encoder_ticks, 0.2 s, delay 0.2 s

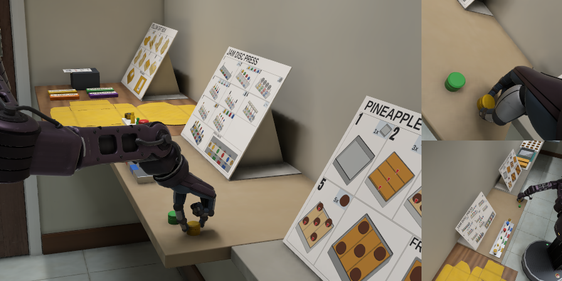R joints 104 118 -117 121 60 -47 28, 308 -467 19, 0 0 -100, 97 -26 0, 11, tips 13 23 104, 13 57 105, 5 37 62, -8 34 55, -18 33 50. Torso joints 579. Base. Camera -423 -1148 463, 72 63 -27, 66 -75 1
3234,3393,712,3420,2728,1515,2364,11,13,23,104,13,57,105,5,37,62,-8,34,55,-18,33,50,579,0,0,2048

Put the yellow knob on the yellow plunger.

3236,3398,744,3428,2752,1487,2350,0,16,48,94,17,32,95,5,37,57,-8,34,52,-17,33,47,578,0,0,2048
